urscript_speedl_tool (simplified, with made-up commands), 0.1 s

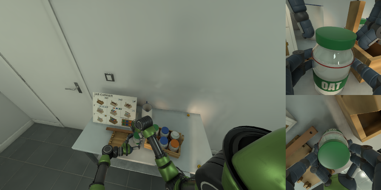R -42 758 406, -1 100 -1, 73 0 -68, 61, tips 0 -40 145, 12 39 146, -12 39 147. L -45 812 401, 63 21 75, 76 0 -65, 63, tips 0 39 144, 12 -42 146, -12 -42 146. Base. Head -20 41. Camera 878, 0 66 76, 100 0 0

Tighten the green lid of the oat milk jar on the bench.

right: speedl(in_tool([-0.010, 0.004, 0.007, -0.01, -0.01, -0.26]), a=5)
right: rq_move(129)
right: set_thumb([0.000, 0.000, 0.000])
right: set_index([0.000, 0.000, 0.000])
right: set_middle([0.000, 0.000, 0.000])
left: speedl(in_tool([0.000, 0.000, 0.000, 0.00, 0.00, 0.00]), a=5)
left: rq_move(158)
left: set_thumb([0.000, 0.000, 0.000])
left: set_index([0.000, 0.000, 0.000])
left: set_middle([0.000, 0.000, 0.000])
set_base([0.000, 0.000, 0.00])
set_head([0.00, 0.00])
